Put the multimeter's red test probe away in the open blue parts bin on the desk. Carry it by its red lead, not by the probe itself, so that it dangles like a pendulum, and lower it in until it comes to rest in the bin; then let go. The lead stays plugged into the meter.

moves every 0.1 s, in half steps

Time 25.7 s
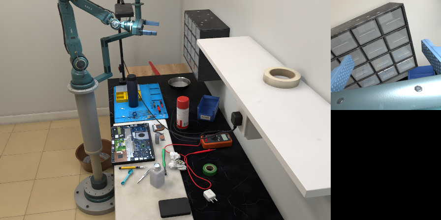C532 R489629670599508493492512401110

hold
R501502494
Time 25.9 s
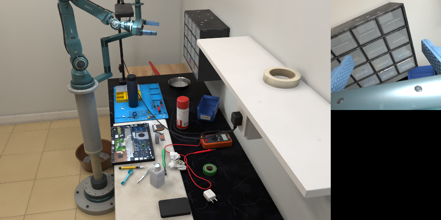C532 R489629670599508493492512401110

R501506486501502502496
R502512467500504503500
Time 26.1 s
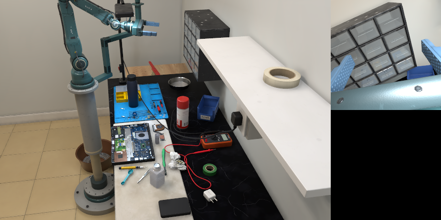C532 R489630668599509492491513401110

R502520449499504506491
R503530425501506507500
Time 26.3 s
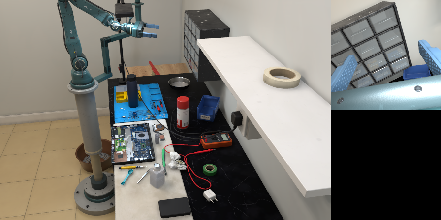C532 R489632663599510490489512401101

R504540408502508509500
R505544400501510510495
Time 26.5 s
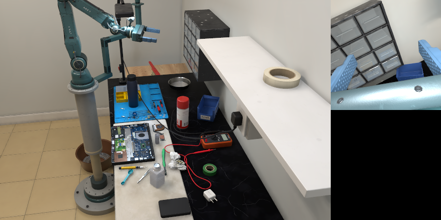C532 R490636653598513488486513402096

R505544397502510512500
R507544396502510512495
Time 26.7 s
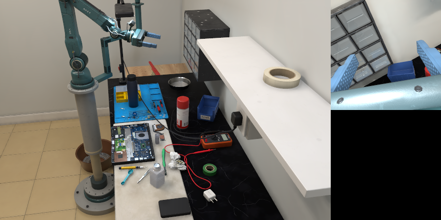C532 R490640643597517485482512402091

R510548390502510512500
R513550388502510514494
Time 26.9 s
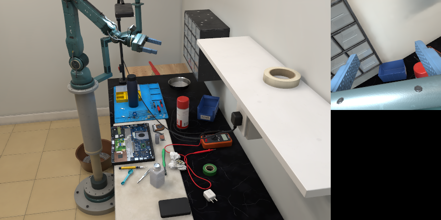C532 R491645633596521481479512403085

R513550388502510514500
R514552389503510513495
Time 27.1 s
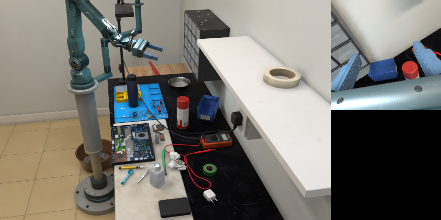C532 R493650622594526479475511404080

R516554388503510513500
R517554389502510514495
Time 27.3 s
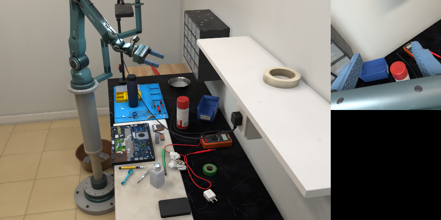C532 R494655611592530476472511405075

R520554390502508514500
R523556390502510514495
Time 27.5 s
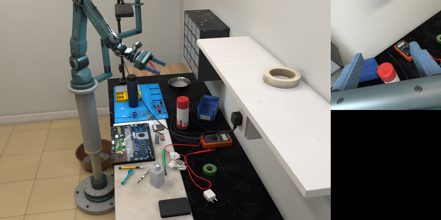C532 R496659603591533474469510405075

R522556393504510515500
R525556393503510516495
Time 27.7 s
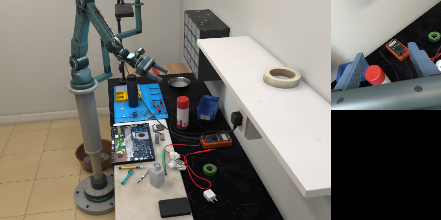C532 R499666590587539471465510407065

R527556394503508516500
R531558396503508516495
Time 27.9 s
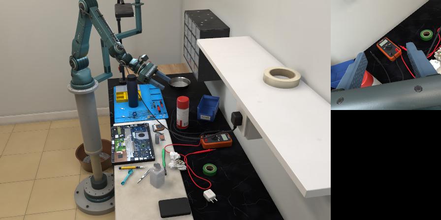C532 R501671580585544470462509408060

R531558396503510516500
R533560397503512516494
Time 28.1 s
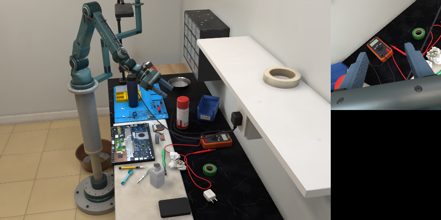C532 R504677570581549467459508409054

R534562401503512516500
R537566404504514517495
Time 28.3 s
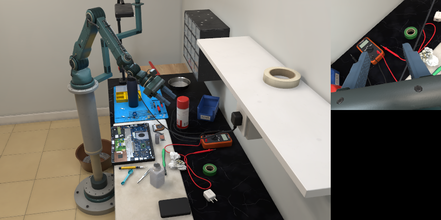C532 R508683560577553465455506411049

R540568407506518516500
R545572413506522516492
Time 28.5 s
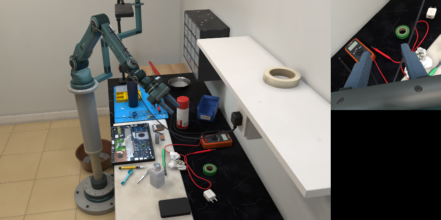C532 R511688554573557463451506413049

R551578421506526516500
R554580437506532516494
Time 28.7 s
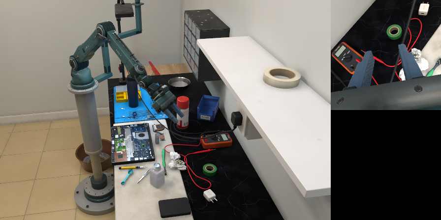C532 R517697544565563457442504419035

R553574461506536513500
R550568485505538512495
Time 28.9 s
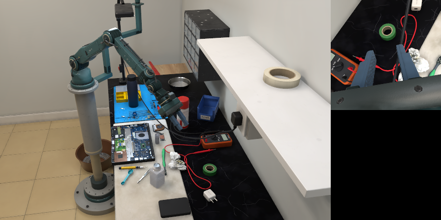C532 R522705540556567451432503426030

R547564503505540509500
R541564512505540509495
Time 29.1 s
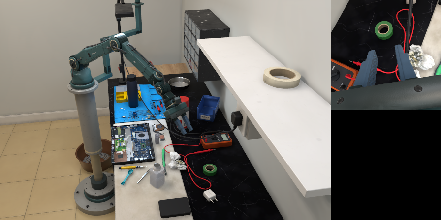C532 R526711541547569445423502436025

R535564517505540506500
R528570515504540505497
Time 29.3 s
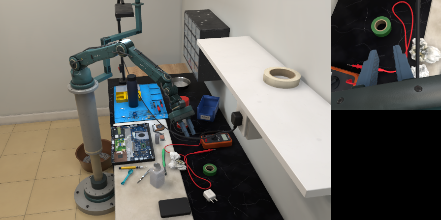C532 R529717542538571441415501447022

R520576515504542505500
R512578511504540505500
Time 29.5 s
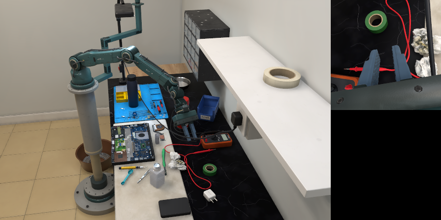C532 R531725543528573438409500459022

R502578509503536503500
R497568505501530502500
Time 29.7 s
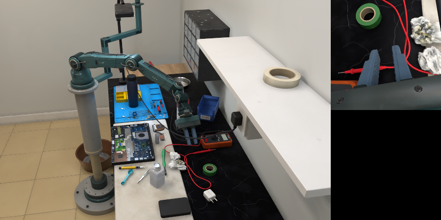C532 R531732544520574435405500470022

R494552502503520500500
R497530503503512500497
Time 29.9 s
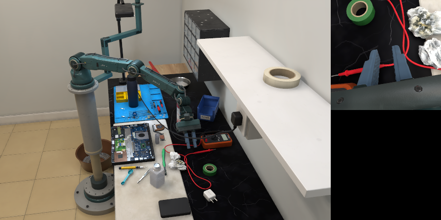C532 R530737544516574435403500476022

R496512498500506500497
R498504501500502500497
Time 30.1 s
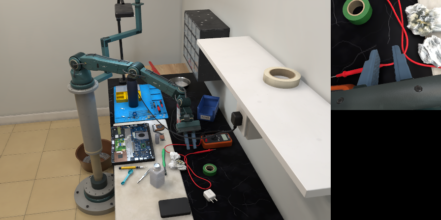C532 R530738544515574435402500478022

R499498498500500500497
R500500500
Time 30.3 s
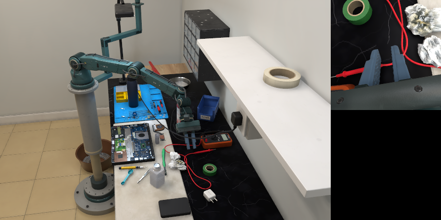C532 R530737544515575435402500478019

hold
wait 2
R495502494
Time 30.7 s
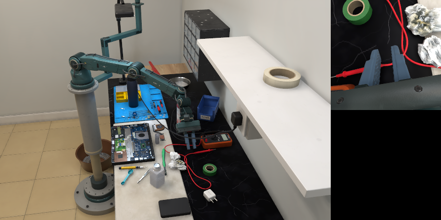C532 R530738544515575435402500478019

R488506486500504500497
R475514474500510500500
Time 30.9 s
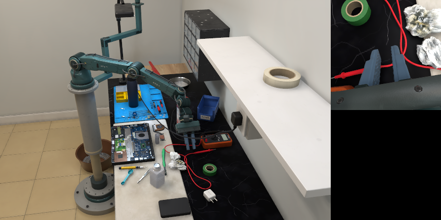C532 R529738543514575435402500479019

R467520467500512500500
R463524465500512500496
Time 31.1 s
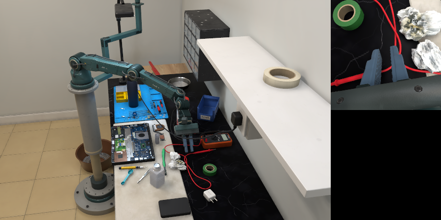C532 R526740540511575434401500483016

R471522472500510500500
R480524483
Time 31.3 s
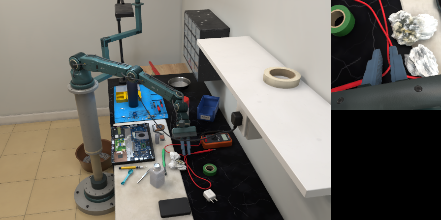C532 R523742537509575434401500486013

R489522491498504501500
R495520497
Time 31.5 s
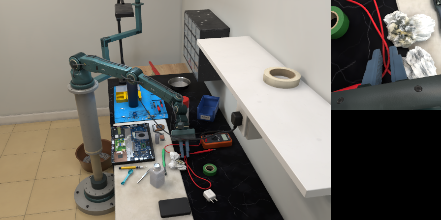C532 R522744536508575434401500487013

R497518500
hold
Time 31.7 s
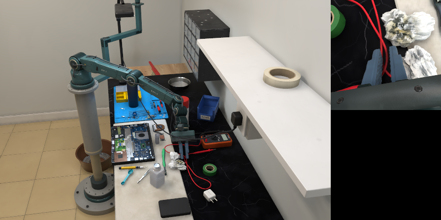C532 R521746536507574433401499488013

R500504500
hold
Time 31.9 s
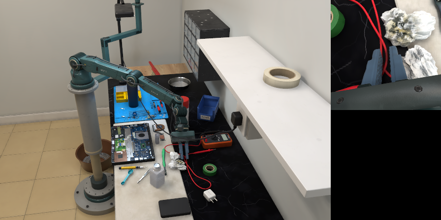C532 R521746536508574433401499488013

R500502500502500499486
hold
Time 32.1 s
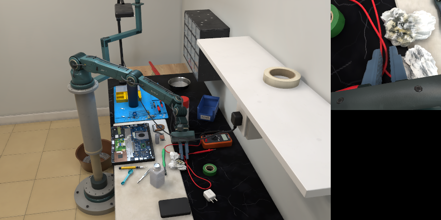C532 R521746536508574434401500488013

hold
hold
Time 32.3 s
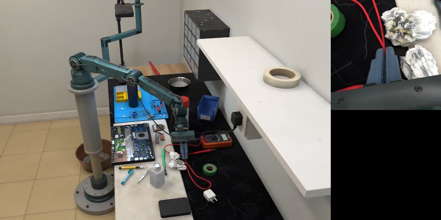C532 R522746536508575434401500488001

hold
hold
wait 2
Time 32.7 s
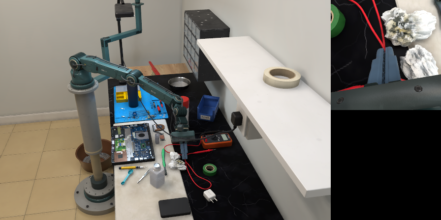C532 R522746536508575434401500488001

R500500503
R502498506498498501500
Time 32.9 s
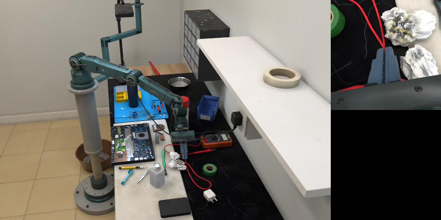C532 R522746536508575434401500488001

R506490510
R511482517500494500500
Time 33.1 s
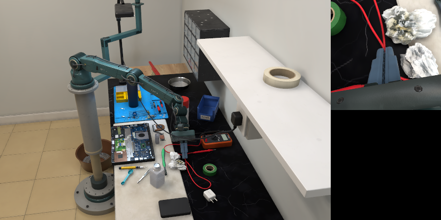C532 R522746537508574433401500487001

R514466523502490499500
R516454528502486499500
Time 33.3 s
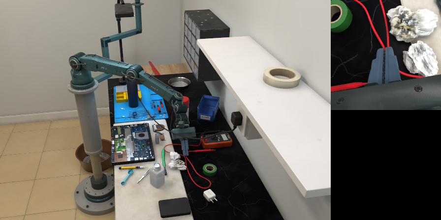C532 R523742540511574434401500483001

R517438533502480496500
R519428536503474495500
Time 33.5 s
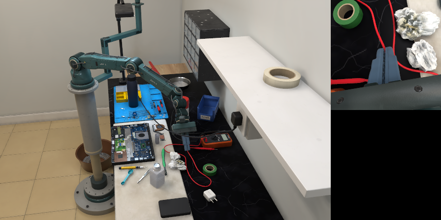C532 R525736543517575435403501476001

R518416534505470496500
R521408535506466495500
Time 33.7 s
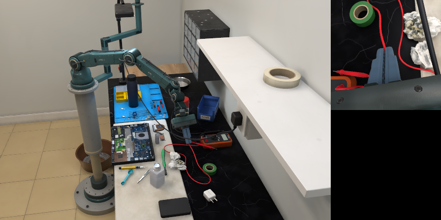C532 R527728546524575439406503466001

R524402532505464493500
R528398531506462492500
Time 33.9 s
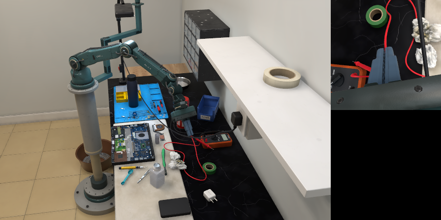C532 R529721549531575442409505458001

R533400533508462491500
R537400535509460489500
